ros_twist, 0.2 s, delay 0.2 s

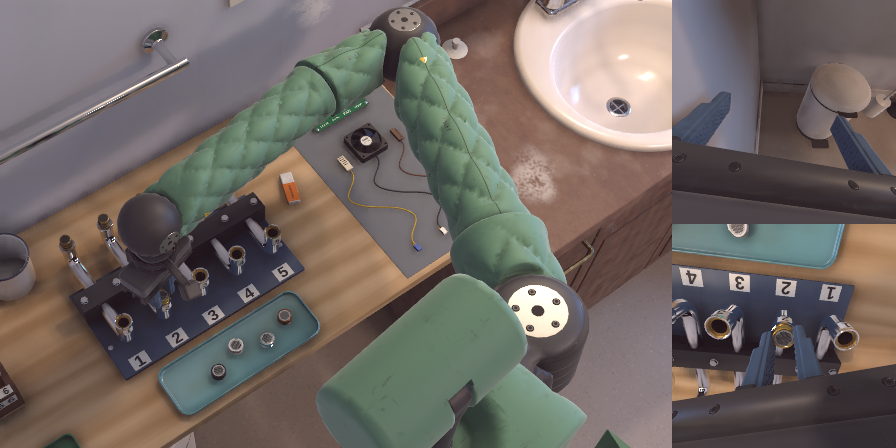R 567 -18 935, 1 0 -100, -17 99 0, 21. L 392 375 663, 82 -21 -53, -30 -95 -8, 110. Camera -104 410 2453, 32 -40 -86, -72 -69 5

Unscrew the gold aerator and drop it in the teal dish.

right_twist: {linear: {x: 0.000, y: 0.001, z: 0.005}, angular: {x: 0.01, y: -0.01, z: 2.02}}
right_gripper: {position: 0.000}
left_twist: {linear: {x: 0.000, y: 0.000, z: 0.000}, angular: {x: 0.00, y: 0.00, z: 0.00}}
left_gripper: {position: 0.110}
